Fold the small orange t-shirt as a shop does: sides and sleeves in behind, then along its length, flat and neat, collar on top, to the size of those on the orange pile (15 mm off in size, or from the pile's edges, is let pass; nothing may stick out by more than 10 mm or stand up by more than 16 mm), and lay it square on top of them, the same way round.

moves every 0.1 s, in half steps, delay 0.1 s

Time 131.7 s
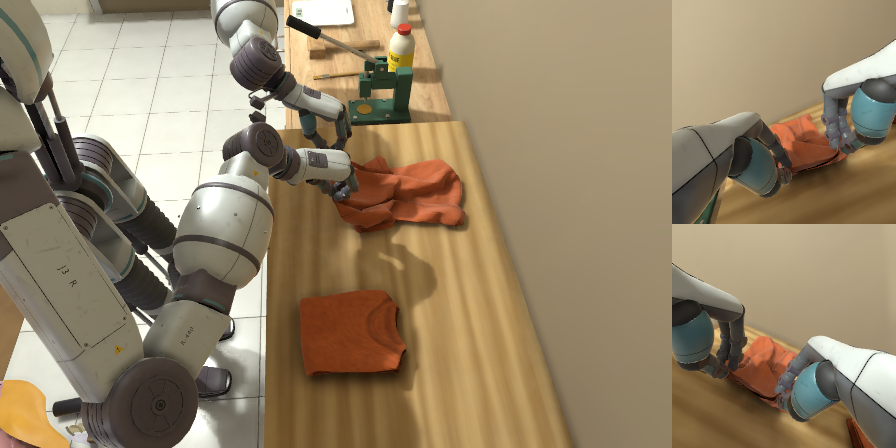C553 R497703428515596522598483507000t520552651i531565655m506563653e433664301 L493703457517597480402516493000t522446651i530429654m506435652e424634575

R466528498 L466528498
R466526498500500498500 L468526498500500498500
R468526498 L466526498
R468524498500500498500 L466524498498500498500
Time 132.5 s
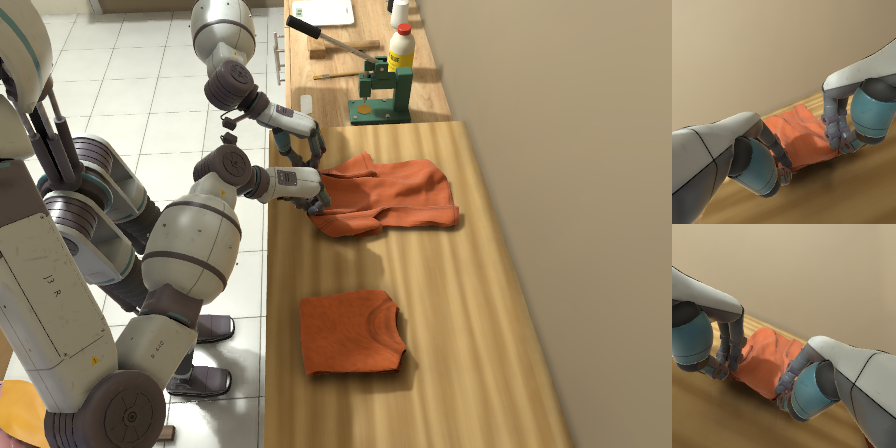C553 R483714427517596522598481506000t519552651i531565655m506563653e421669299 L479715456520596480402519493000t522446651i530429654m506435652e415641575

R472518497 L474516499e488510498
R474516497500500498500 L474516497500500498500e486512497
R474514499 L474514497e486512497
R478512498500500498500 L476512498500500498500e488510498
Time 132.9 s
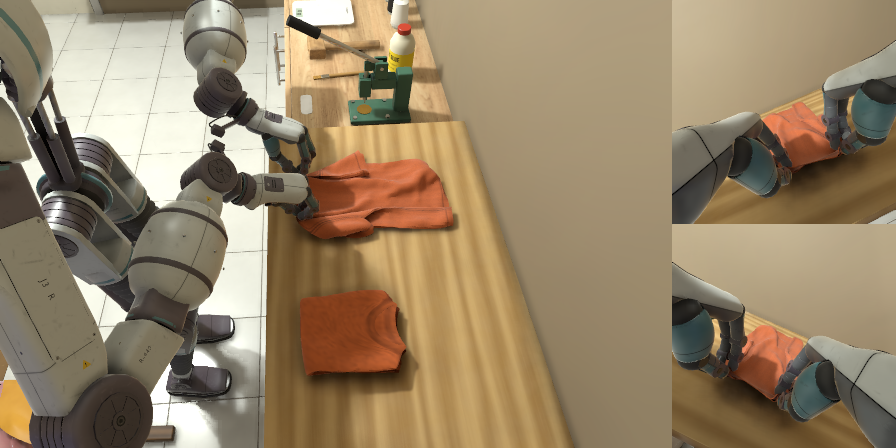C553 R477718426519596522597479506000t519552651i531565654m506563653e417670298 L473718456522596481402521493000t522446651i530429654m506435652e413644574

R480512498 L478512498500500498500e490508498
R488508500500500498500 L488508500
hold
R500500500
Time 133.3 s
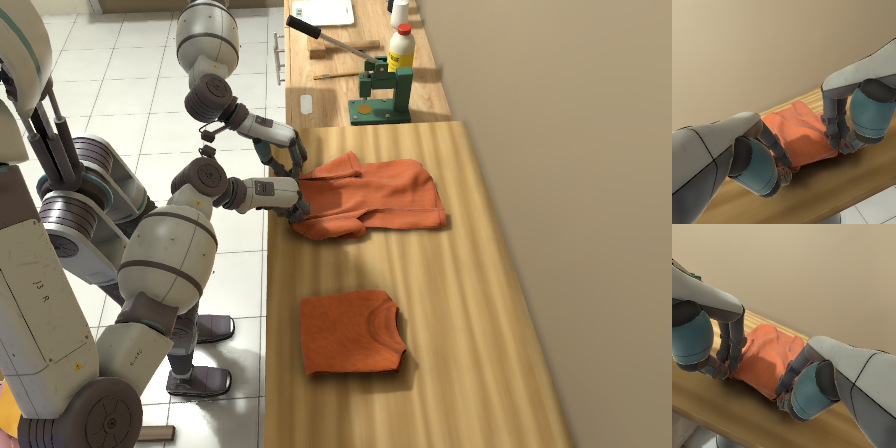C553 R473720426521595522597477506000t519552651i531565654m506563653e413671297 L469720455523595481403522493000t522446651i530429654m506435652e410645574

hold
hold
hold
hold
hold
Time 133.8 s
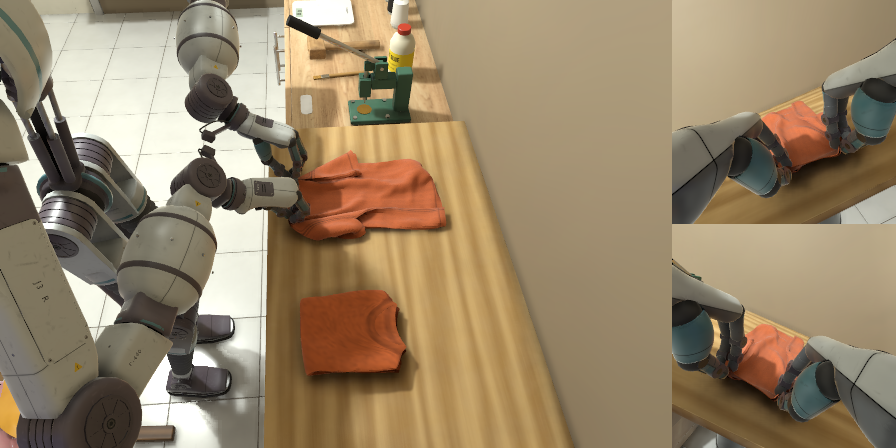C553 R473720426521595523597477506000t519552651i531565654m506564653e413671297 L469720455523595481403522493000t522446651i530429654m506435652e410645574

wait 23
R500504500t506523490i498483492m501494497 L500504500t502479491i499518493m500505498
R500506500498498502500t504511495i499494496m501501499 L498506500498498498500t501492496i499509496m500498500
R496508499t503493500i500509500m500511501 L496508499t500509501i500497499m500489501
R494506499500500500500t503484502i500515501m500515502 L494506499500500500500t499518502i500491500m500485502
R492506499t503482503i500514501m500514502 L492504499t500519503i500490501m500488502
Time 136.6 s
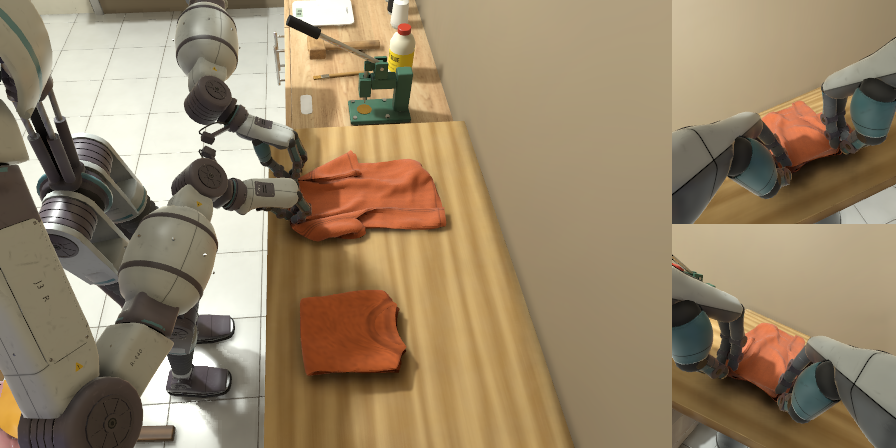C553 R472721426520596522597478508000t519551651i530568654m506568653e413671297 L469722455524595481403523492000t522448651i530429654m506432653e410646574

R492502500t500489502m500507501e500498498 L490502498t499512502
R490502500t500497500i500502500e502498498 L490502500t500503500i500498500
R488500500 L490502500
R488498500 L488500500t500499500
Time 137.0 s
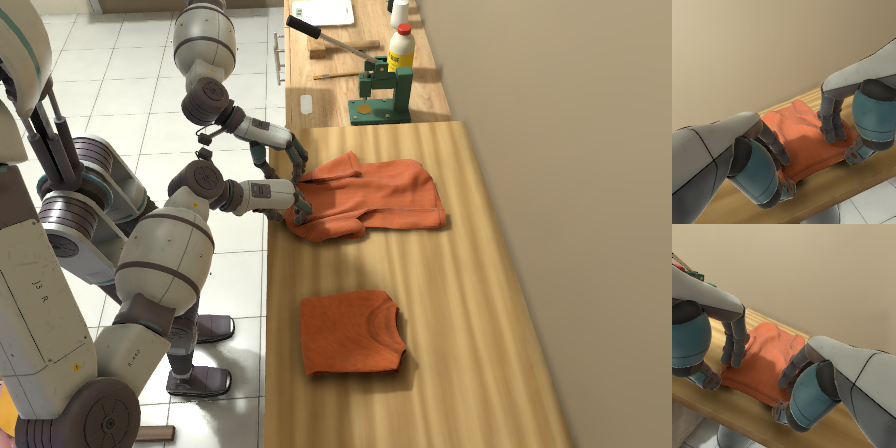C553 R471722426520595522597478507025t522535653i530581655m506581655e413671297 L467722455524595481403523493025t521465653i530419655m506420655e409646574

R488496500 L488496500
R486496497 L486496499
R484494497 L484494499
R484488499 L484488499
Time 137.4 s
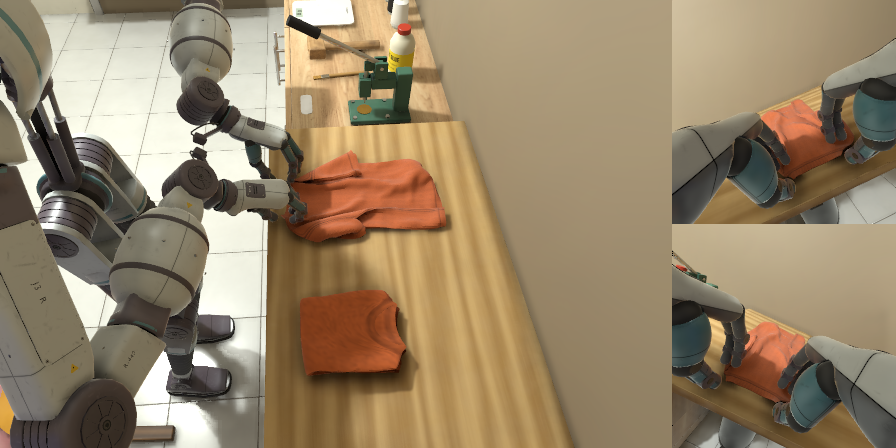C553 R468721426520595522597478507024t522536653i530581655m506581655e411671297 L464722455524595481403523493024t521464653i530420654m506420655e407647574

R486482499t500498501i500501500m500501500 L486482497t500502500i500498500m500498500
R490472500t500497501i500502500m500503500 L490474498t500503500i500497500m500497500e503490505
R496468499t500499500i500501500m500501500 L496468501t500501500i500499500m500499500e507486505
R503474496497500504500t500497500i500504500m500504500 L501472504502500502500t500504500i500497500m500496500
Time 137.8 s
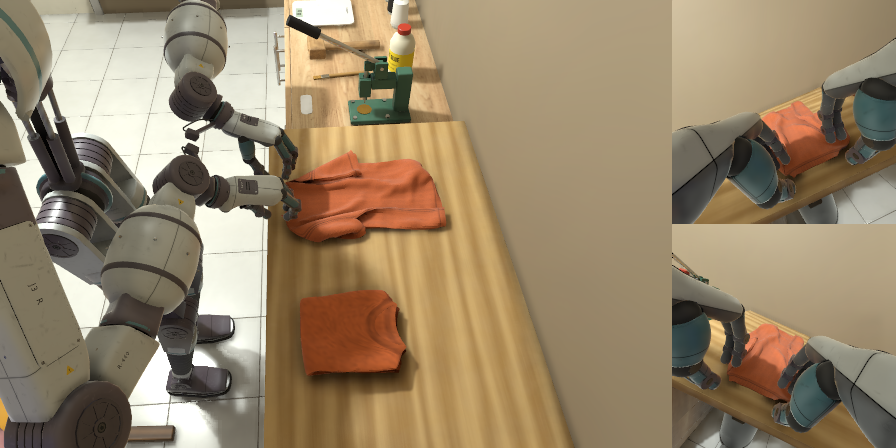C553 R465717426520595522597478507027t522534654i530582655m506582655e410671296 L461718455524595481403523493028t521466653i530418654m506418655e407646575

R507484493497500506500t500493500i500507500m500506500 L507484507503500507500t500507500i500494500m500493500
R514486490495500507500t500490500i500510500m500509500 L512486512502500509500t500510500i500490500m500490500
R517486487495500507500t500492500m500508500 L515484515504500509500
R519482485495500507500 L517482519506500509500
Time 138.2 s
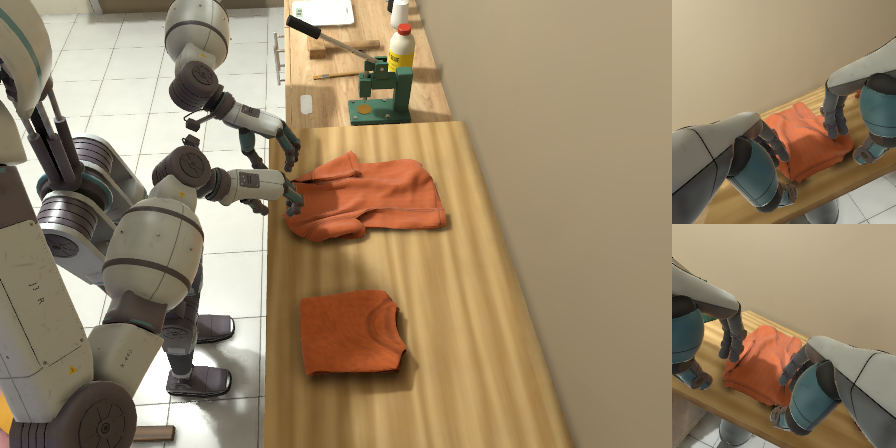C553 R466713424518596521598480507037t521529654i530587655m506587655e413669296 L462714456521596482402520493038t521471653i530413654m506412655e408643577

R520482481492500509500e530482493 L518482522506500509500
R522482478492500509500e532478492 L520480526504500509500
R525482474492502511500 L523480529504500511500
R528482473492500511500 L524480533506498511500
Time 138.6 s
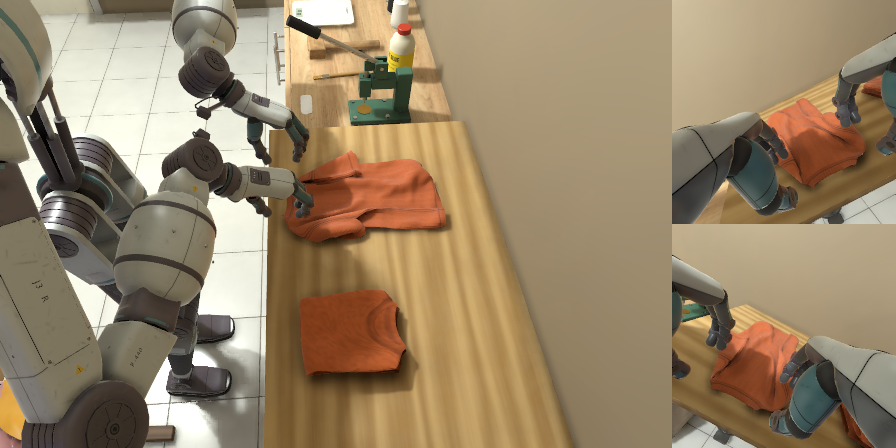C553 R470709420511598515599487508049t521523654i530593655m506594655e419666294 L466709461514598486401513494049t521477653i530407654m506407655e410637579

R530480469492500509500 L526480535506500511500
R531482465492500509500 L529482540506500511500
R533482463492500511500 L531482542506500509500
R536484462494502511500 L530484544506500509500e503456517
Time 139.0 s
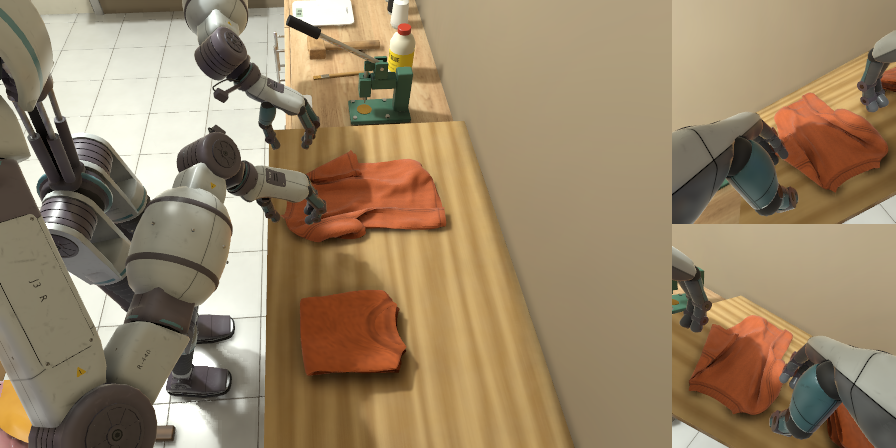C553 R476705413504599510600495508049t521523654i530593655m506594655e423660291 L471705469505599490400505494049t521477653i530407654m506407655e411629583

R538484458494502509500 L530484546506500511500
R536486458492500509500e521460477 L532484547506500511500
R536486458492500509500 L532486547504498509500
R534488458494500509500 L530488546504498509500
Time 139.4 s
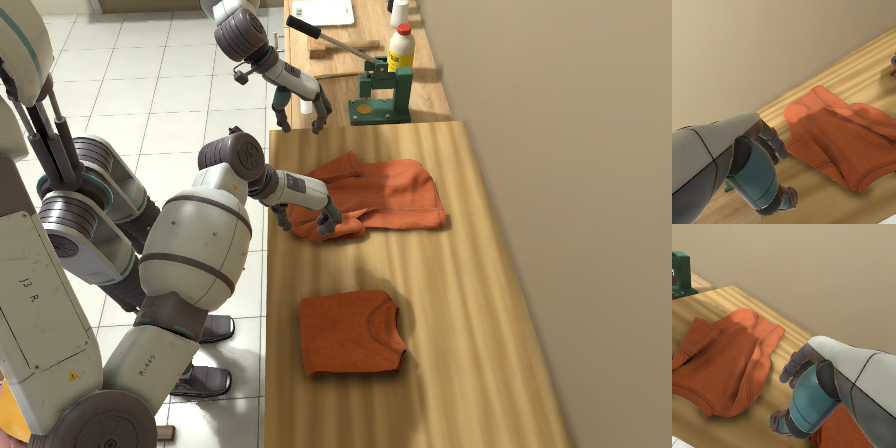C553 R483702404497600505600503508049t521523654i530593655m506594655e428652286 L477702479498600495400497494049t521477653i530407654m506407655e411620586

R532488459495500507500 L528488546504500509500
R531488463495500507500 L527488542505500507500
R528492469495500505500 L524492537505500507500
R518496481 L514496523
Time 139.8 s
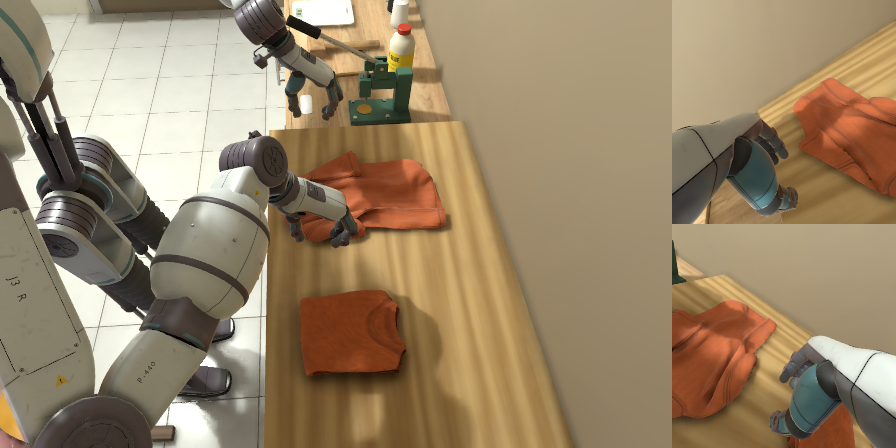C553 R490699395491600500599509508049t521523654i530593655m506594655e430645282 L484699489491600498401491493049t521477653i530407654m506407655e409614589

hold
hold
hold
hold
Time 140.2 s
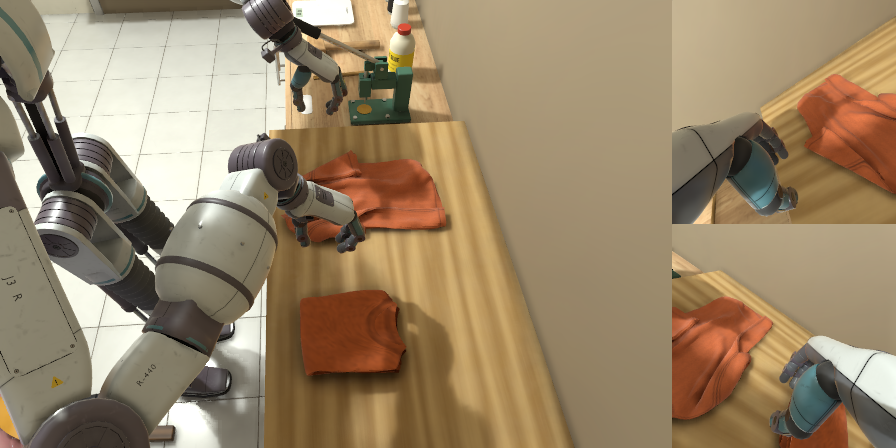C553 R492698392490599499599510507049t521523654i530593655m506594655e430644281 L485699492489599499401489493049t521477653i530407654m506407655e409613589

R501500504500496502500t500504500i500497500m500498500 L505502493t500497500i500501500m500502500
R502502511500490500500t500507500i500494500m500494500 L511502486500498498500t500494500i500505500m500505500
R505502517500484500500i500494500 L515502483502498498500t500494500m500505500
R505502519502482500500t500502500i500498500m500499500 L517504483502498498500t500495500i500504500m500505500
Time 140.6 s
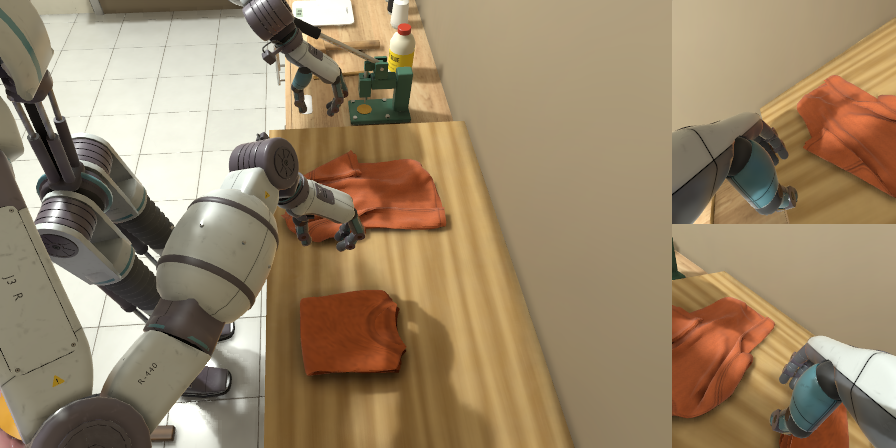C553 R493698393490599499599510511043t521527654i530590655m506591655e430644282 L486699491490599499401490492045t521474653i530409654m506409655e411614588

R505502519502480498500t500506499i500496499m500498499 L520504479502498498500t500496500i500504500m500505500
R505502519502478498500t500500499i500499500m500498500 L521506477504498499500t500496500i500504500m500505500e536514480
R504502521502476498500t500499500 L521506475504498499500t500496500i500504500m500506500e539514479
R506504523502476498500m500499500 L523506476502496498500t500496500i500504500m500506500e537518478
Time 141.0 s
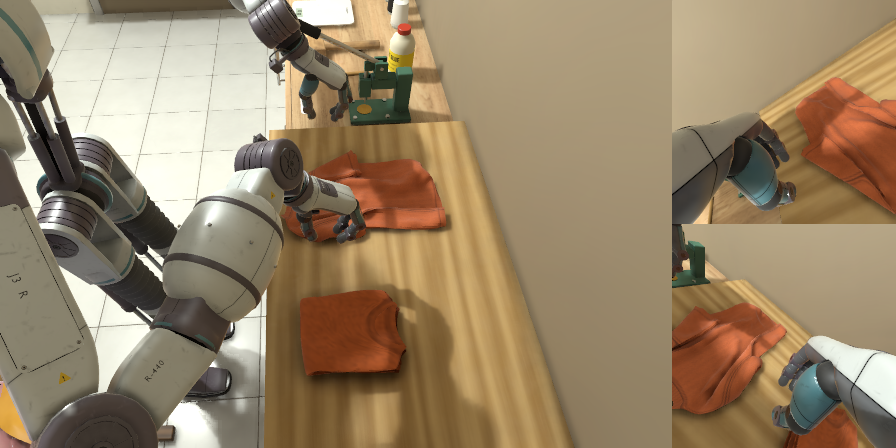C553 R493699397490600498597510524034t522532653i530585654m506588654e432643283 L490700487491600501401491491034t521469653i530414654m506415655e417617585

R504508523502474500500 L521512475502496498500t500496500i500504500m500506500e535522478
R506506523504472499500 L523508474505498497500t500496500i500504500m500506500
R508504524504470499500 L523508474505498497500t500495500i500505500m500506500
R504508523502470498500 L519512473504496499500t500495500i500505500m500506500
